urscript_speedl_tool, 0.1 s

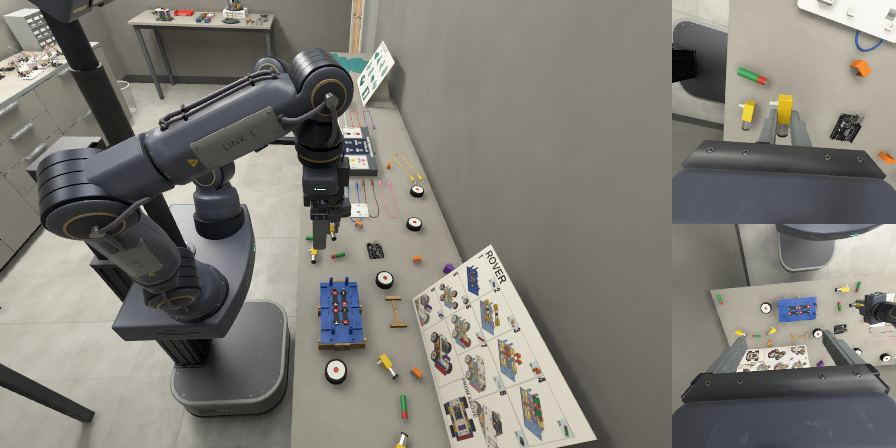R -14 373 385, 0 100 0, -5 0 100, 110. L 18 769 730, 0 100 0, 97 0 23, 17. Base. Camera 853, 3 71 70, 100 -4 0

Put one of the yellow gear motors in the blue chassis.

speedl(in_tool([0.000, 0.000, 0.000, 0.00, 0.00, 0.00]), a=5) # right
rq_move(0) # right
speedl(in_tool([-0.210, -0.062, -0.069, 0.00, -0.02, 0.13]), a=5) # left
rq_move(254) # left
set_base([0.000, 0.000, 0.00])
